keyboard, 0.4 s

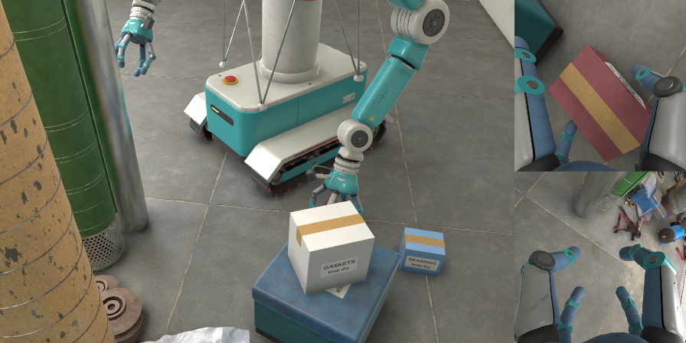R -339 534 1135, -22 75 -63, -95 -1 31, 66, tips 0 -40 123, 39 0 123, 0 40 123, -40 0 123. L 187 794 831, -20 91 -36, -87 0 49, 97, tips 0 56 123, 95 0 110, 0 -55 123, -96 0 109. Camera 840, 0 61 79, 100 0 0

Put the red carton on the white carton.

L> x16 thumb 0 -11 0 middle 0 9 0
